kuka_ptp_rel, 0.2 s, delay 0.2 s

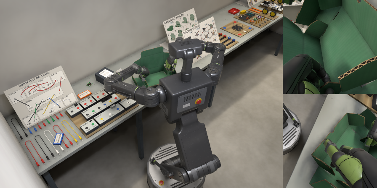R joints 89 48 -84 101 101 -83 -40, 439 -190 970, 1 -36 -93, -5 93 -36, 0, tips 64 96 79, 23 83 107, 5 87 113, -14 82 108, -32 75 94. L joints 81 36 -97 95 76 -35 -26, 540 51 875, 38 4 -92, -14 99 -2, 0, tips 17 -37 106, 20 -52 107, 7 -46 61, -10 -43 56, -22 -42 51. Torso joints 405. Base. Camera -917 671 2212, 67 -27 -69, -41 -91 -3

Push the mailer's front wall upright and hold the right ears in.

R: PTP_REL {A1 -1.15, A2 0.80, A3 -0.32, A4 0.19, A5 -0.87, A6 0.94, A7 -0.63}
R: SET_thumb({thumb_x -0.4, thumb_y -0.7, thumb_z 1.0})
R: SET_little({little_x 0.3, little_y -0.9, little_z -0.6})
